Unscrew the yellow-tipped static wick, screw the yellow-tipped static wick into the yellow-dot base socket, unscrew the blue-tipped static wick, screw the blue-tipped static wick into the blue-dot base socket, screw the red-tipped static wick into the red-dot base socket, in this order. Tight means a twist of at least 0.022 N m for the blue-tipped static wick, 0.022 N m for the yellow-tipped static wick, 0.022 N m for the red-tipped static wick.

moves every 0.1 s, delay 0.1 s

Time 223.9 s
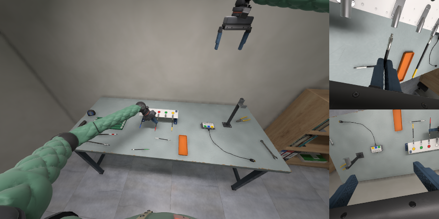C542 R582538409500600500400500505110e656501306 L482691417557582494582443491005e368627324

hold
hold
L500500500
hold
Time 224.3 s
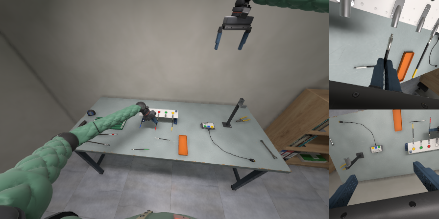C542 R582538409500600500400500505110e656501307 L482691417557582494582443491005e369628324

hold
R499498498
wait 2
L500498501
L500499503
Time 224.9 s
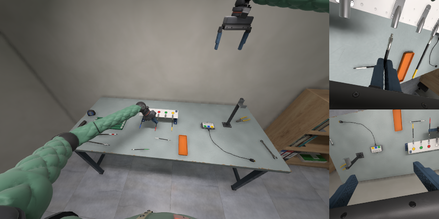C542 R582538409500600500400500505110e656501307 L482691417557582494582443491005e369628324

L500499504
L500499503
L500498502
L499498502
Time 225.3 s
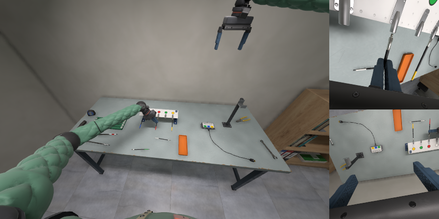C542 R582538409500600500400500505110e656501306 L483691419557582494582443491005e370628325

L499498502500500502500
L499498501501500505500
L499499500502500515500
L499499500503500525500
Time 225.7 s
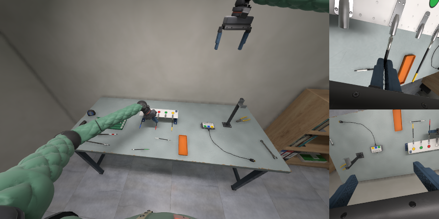C542 R582538409500600500400500505110e656501307 L483691420548587494587451491005e372625328

L499499500503500531500
R500499499 L499499500504500533500
L499499500504501533500
L499499500504501533500e544480533
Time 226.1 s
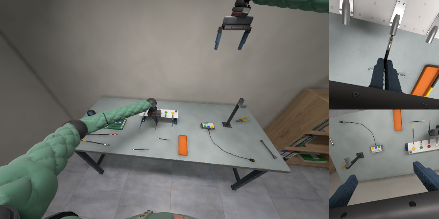C542 R582538409500600500400500505110e655501307 L482691420510599499599489490005e378618338

L498499500504501532500
L498499500504500532500
R497498498 L498499500504500533500
L498498499504501532500
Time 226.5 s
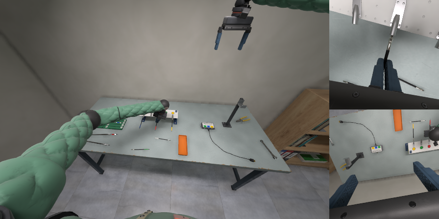C542 R582539409500600500400500505110e655501307 L481691420459591504591541491005e399609352

L498498498503501522500
L499499497501501510500
L498499496
R497496497 L498499496500500500500
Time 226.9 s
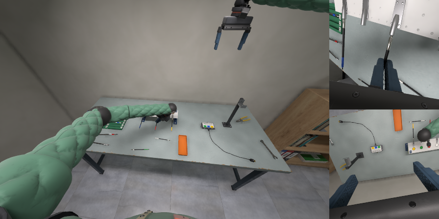C542 R581539409500600500400500505110e654501306 L481691419441581506580559491005e407608354

hold
R499498498
L499499496
L499499497
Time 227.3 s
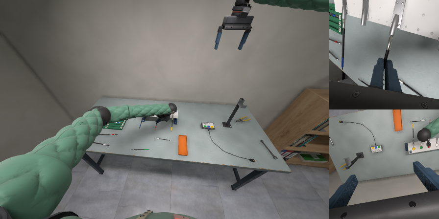C542 R581538409500600500400500505110e655501306 L481691419442581507581559491005e408608354

L499499498499500500515
hold
hold
hold
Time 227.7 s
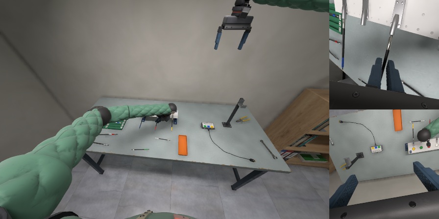C542 R581538409500600500400500505110e655501306 L481691419442581506581559491019e408608354

L499499498
L499499487500500497500
L497498474501500493500
L495501470508504483500
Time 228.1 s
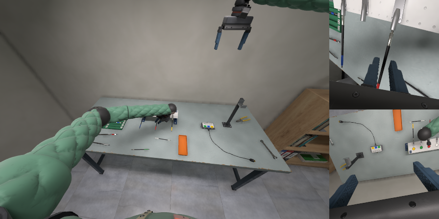C542 R581539409500600500400500505110e655501306 L481691416444582506582557491020e406608354

R497497497 L495502475517510473500
L495504486528513470500
L498503496538512471500e438509463
L501503502540510473500e451511465
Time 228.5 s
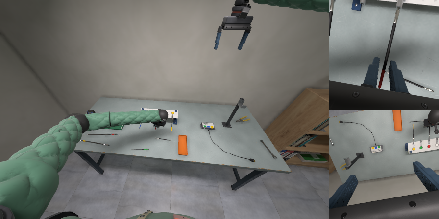C542 R581538409500600500400500505110e656501307 L480693409483588545597524491020e375612339

L504501504537507477500
L504500506534504478500
R501500500 L503499506532501478500
L502497506532498478500
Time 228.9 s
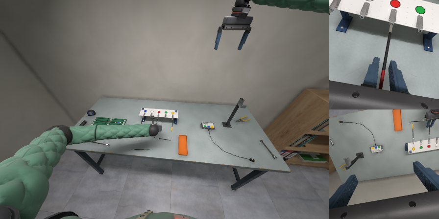C542 R582539410500600500400500505110e655501307 L481693412510558581599496491020e363622325

L501496504531497478500
R498497497 L501494504531494474500e512546467
L499494504531491469500e522549469
L500493504526488462500e530547474
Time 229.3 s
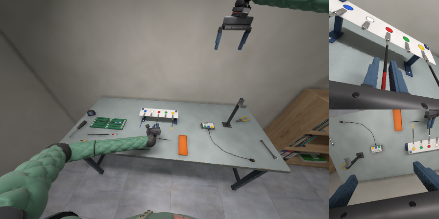C542 R582538410500600500400500505110e656501307 L482691414515515598593464491020e366640311

L498496502516488455500e530541478
L498497501508491449500e527534481
L498499500501495446500
R498498498 L498499499496498445500e513520483
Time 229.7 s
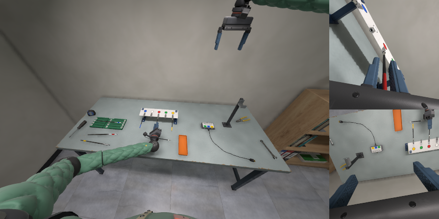C542 R582539410500600500400500505110e655501307 L481690415504496600550413495020e374653301

L498500498495499445500
L499500498495500446500e510516483
L500501498495500445500
L499499500494500445500e509515483
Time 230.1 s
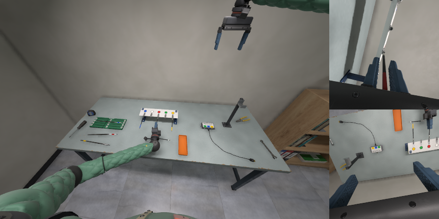C542 R582538410500600500400500505110e655501307 L481691415502501600484401502020e376659295

L500500499494500445500
L499499499495500445500e510514481
L501500498495500445500
L500499499495500445500e513515480
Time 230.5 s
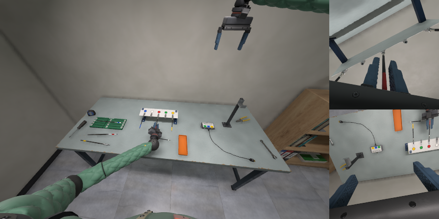C542 R582539410500600500400500505110e655501308 L481691415507507600413451509020e379667283

L500500498494500444500
L500498499495500446500e518517477
L501498498495500445500
L500498499495500449500e524518475
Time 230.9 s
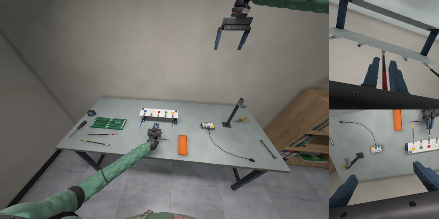C542 R582539410500600500400500505110e655501308 L482691415512508599402518511020e383672274

L500499498496500458500
L499498499497500470480e519511487
L499499499499500485500
hold
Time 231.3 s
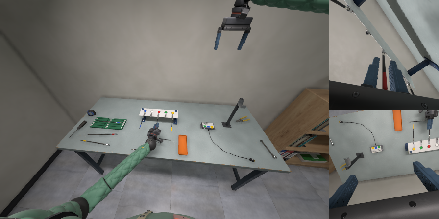C542 R582539410500600500400500505110e655501308 L482691415517507598426567508012e392679264

R498498499
hold
hold
L498499499501500511500
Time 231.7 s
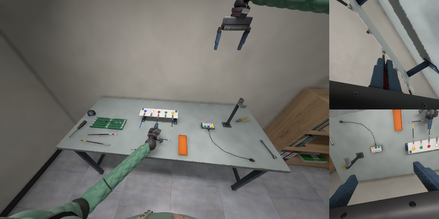C542 R582539410500600500400500505110e655501308 L482691415517506598426567508005e392679263

L498499499503500533500e484487526
L498499500506500550500e477480536
L498499500506500558500
L498499500506500560500e484479538
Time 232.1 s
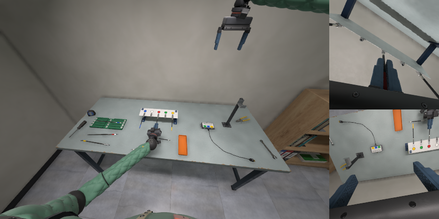C542 R581539410500600500400500505110e655501308 L482691415512509599401513511005e383672273

L498499500507500560500
L498498500506500560500e490481535
L498498500506500558500
L498498500506500559500e494482532
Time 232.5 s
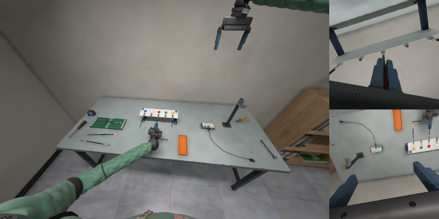C542 R582539410500600500400500505110e655501308 L481691415505507600419441509005e379666283

L498497500506500559500
L498497500506500559500
L498497499506500560500e498483527
L499497499506500560500
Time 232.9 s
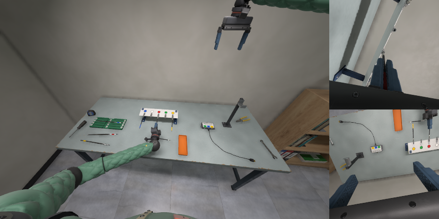C542 R582538410500600500400500505110e655501307 L481691415502501600490401501005e376660293

L499497499506500560500e498481527
L500498499506500558500
L500498499506500558500e498481524
L500498499506500560500
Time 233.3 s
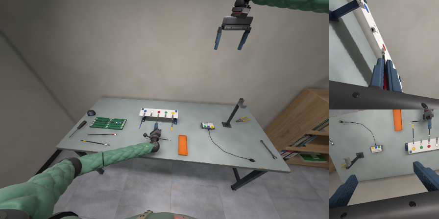C542 R582539410500600500400500505110e655501307 L481690415504493600568427492005e373652302

L500498499506500560500e497480524
L500499499506500560500
L500499499506500559500e498478523
L500499499506500560500
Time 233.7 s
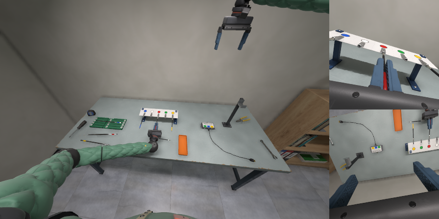C542 R582538410500600500400500505110e655501307 L482690415512491599598514489005e370641313

L500499499505499560500e500477523
L500500499506499560500
L500500499506500559500e502477524
L500500499506500560500
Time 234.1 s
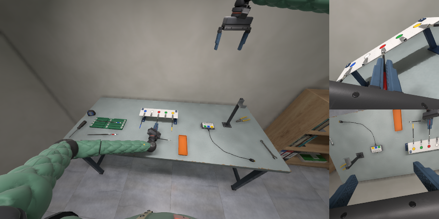C542 R582539410500600500400500505110e655501307 L482690415518495598553584494005e368631321

L499500499506500559500e506476524
L499500499505500549511
L499499499503500525500
L499499499501500508500
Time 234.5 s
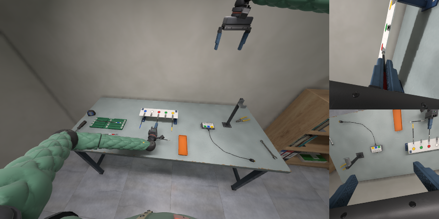C542 R582539410500600500400500505110e655501307 L482691415519500598492600501016e369624328

hold
hold
hold
hold
hold
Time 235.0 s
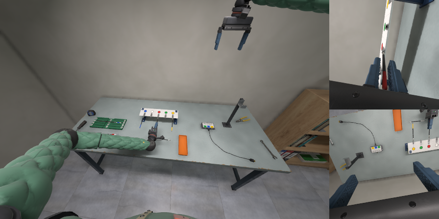C542 R582539410500600500400500505110e656501307 L482691415519501598491600501016e369624328

L500498499498500476500
L499497499495500453500e503521486
L498498499494500441500
L498496500495500440500e505526482
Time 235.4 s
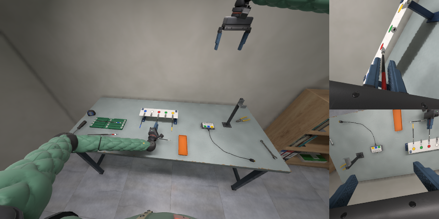C542 R582539410500600500400500505110e655501307 L482690415518497598542591495016e368630322

L498499498494500440500e507527482
L498498499494500441500
L498498499494500440500e510525482
L498498499495500440500
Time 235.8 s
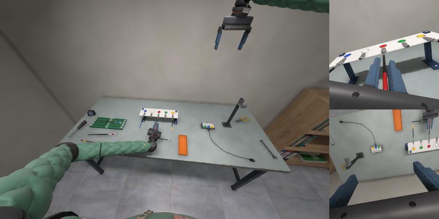C542 R582538410500600500400500505110e655501307 L482690415513492599596527489016e370640314

L498498499495500441500e512523484
L498500498494500441500
L498499499494500441500e511521484
L498500498494499440500
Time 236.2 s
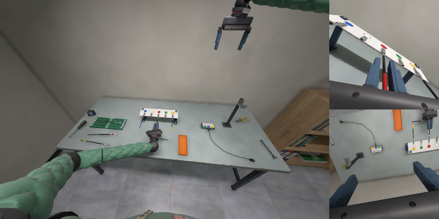C542 R582539410500600500400500505110e655501307 L481690415507493599588454490016e372647308

L498499499494499441500e511519484
L499500498494500440500
L498499499495500440500e510517483
L499501499494500441500
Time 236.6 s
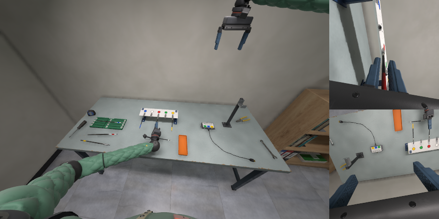C542 R582538410500600500400500505110e655501307 L481690415502499600513401498016e375657297

L499500499494500441500e510516481
L500500498494500442500
L500499499494500442500e510516480
L500500499494500440500
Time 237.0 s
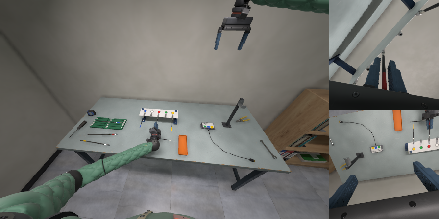C542 R582539410500600500400500505110e655501308 L481691415504506600435424507016e378664288

L500499499494500440500e513517478
L501499498494500441500
L500498499494500440500e518518475
L500499498494500440500e522520473
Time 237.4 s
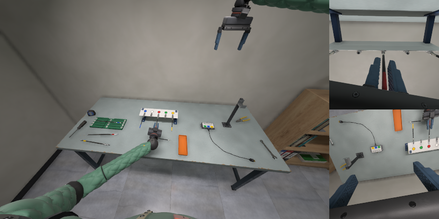C542 R582539410500600500400500505110e655501308 L482691415511509599401501511016e383671276

L500498499495500442500e526520473
L501499498495500444484
L499499499497500465500
L499499498498500485500
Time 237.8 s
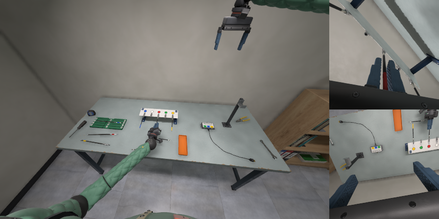C542 R582539410500600500400500505110e655501308 L482691416517506598426567508006e392679264

hold
L499499499501500504500e498497509
L499499499503500524500e487490522
L498499499505500546500
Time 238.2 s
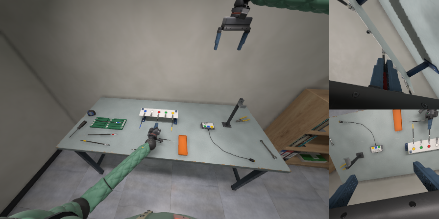C542 R581539410500600500400500505110e655501308 L482691416516507598420559509005e390677266

L498499499506500558500e477478539
L498499499506500560500
L498499499506500559500e485479537
L498499499507500560500
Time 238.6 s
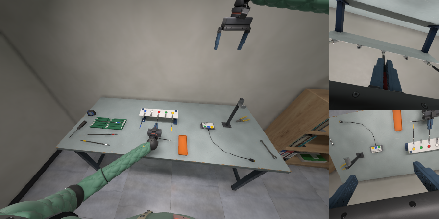C542 R582539410500600500400500505110e655501307 L482691415508509599403479510005e381669279

L498498499506501559500e491482533
L498498499506500559500
L498498499506500559500e495482531
L498498499506500559500
